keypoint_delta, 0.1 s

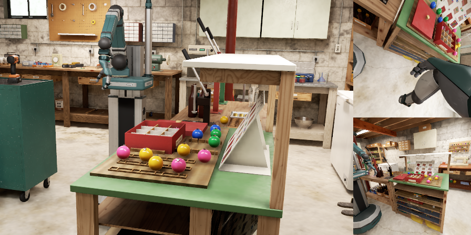R -441 246 2114, -48 86 15, 62 45 -64, 67, tips 15 8 125, 21 88 126, 4 91 125. Base. Camera 1308, 1 20 98, 100 -3 0

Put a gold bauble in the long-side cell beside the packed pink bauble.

R556499513500511473503498483t500500500i500500500m500497500 B500500500
